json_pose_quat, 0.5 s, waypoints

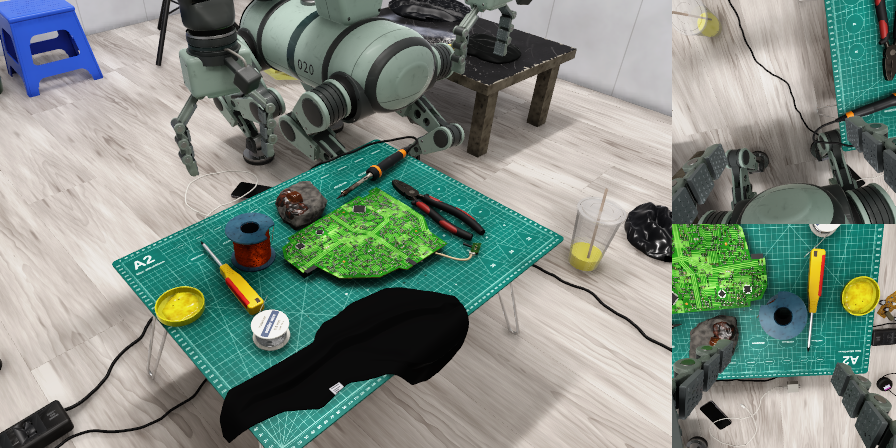R 436 -570 451, 4 -1 -100, -25 -97 0, 101. L 480 -43 467, 0 0 -100, 0 -100 0, 116. Camera 1059 -913 877, -59 52 -62, 66 75 0
{"right": {"position": [0.436, -0.570, 0.451], "rotation": [0.001, 0.992, -0.128, 0.021], "gripper": 0.101}, "left": {"position": [0.480, -0.043, 0.467], "rotation": [0.000, 1.000, 0.001, 0.000], "gripper": 0.116}}

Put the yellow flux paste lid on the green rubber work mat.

{"right": {"position": [0.471, -0.666, 0.389], "rotation": [0.013, 0.962, -0.269, 0.054], "gripper": 0.093}, "left": {"position": [0.480, -0.043, 0.466]}}
